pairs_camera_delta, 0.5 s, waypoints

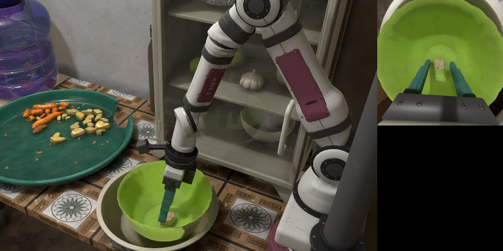R -52 191 906, -22 84 50, 20 -46 86, 51. Camera 733, 2 -81 -59

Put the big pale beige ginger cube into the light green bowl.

position x=+12 y=-77 z=-50 rotation rx=+0.0 ry=+0.1 rz=+0.0 grip=+29
